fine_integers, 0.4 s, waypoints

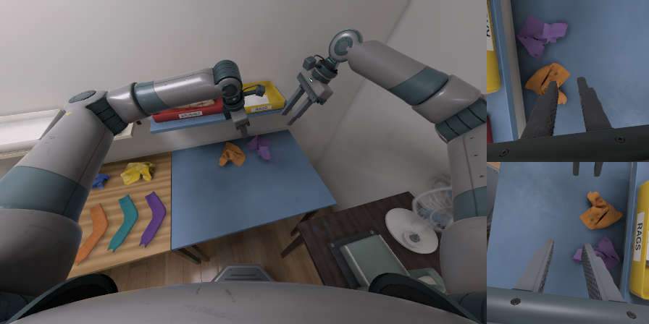R 656 -172 424, 4 40 -91, 96 24 15, 43. L 642 -3 367, 30 -16 -94, -92 -30 -24, 30. Base. Head 0 52. Camera 132 -2 811, 62 0 -79, 0 -100 0
65587,-17160,42406,-17401,-22943,-5233,4270,64192,-275,36659,-24324,18309,-5336,2998,0,0,0,-14,9018

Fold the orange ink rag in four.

63131,-17672,38624,-16453,-21435,-5158,4570,64096,682,27414,-25014,17922,-5743,2998,6,1,2,-14,9007
